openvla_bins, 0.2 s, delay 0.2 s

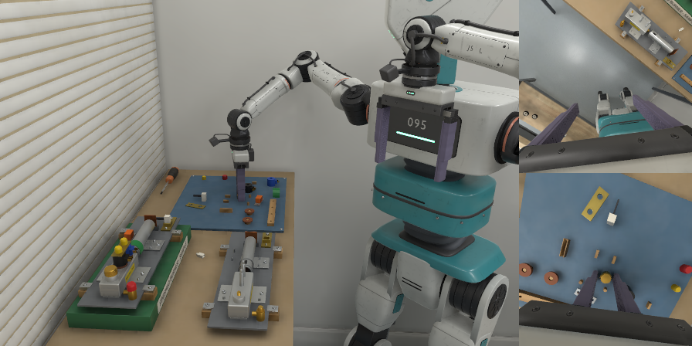R -63 73 1570, 0 93 37, -11 -37 92, 37. L 304 -16 953, 0 93 37, -65 -28 71, 128. Base. Camera 664, 0 -93 -37

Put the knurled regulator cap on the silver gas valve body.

128 128 128 128 128 128 0 128 128 128 128 128 128 255 128 128 128
